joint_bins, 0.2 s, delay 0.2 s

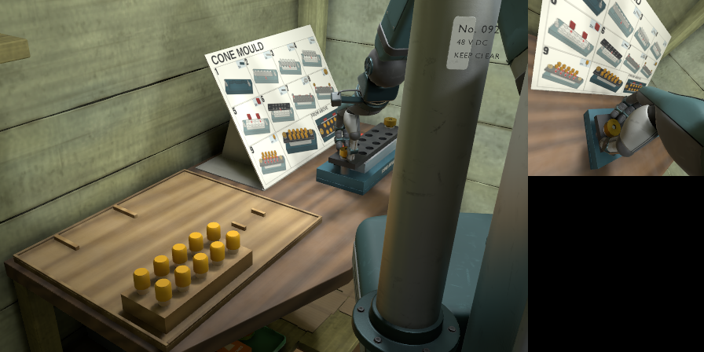R joints -17 34 112 -4 3, 594 185 85, 0 4 -100, 97 25 1, 41, tips 15 19 124, 21 74 125, 4 74 125. Torso joints 624. Base. Camera -421 262 515, 89 8 -44, 10 -100 1

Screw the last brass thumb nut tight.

126 127 129 126 101 108 128 128 128 128 128 128 128 128 128 128 128 128 128
